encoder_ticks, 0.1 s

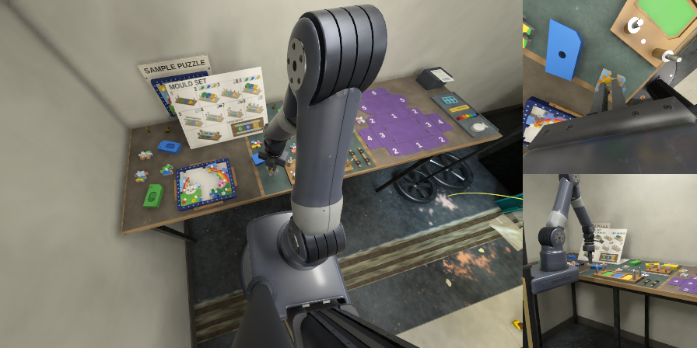R joints -7 32 116 -1 31 40, 389 41 77, 0 -1 -100, -53 -85 1, 10. Torso joints 524. Base. Camera 24 144 733, 46 -7 -88, -15 -99 0
1963,2410,3371,2040,2405,2502,10,524,0,0,2048

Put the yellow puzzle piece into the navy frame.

1892,2407,3345,2039,2435,2489,6,524,0,0,2048
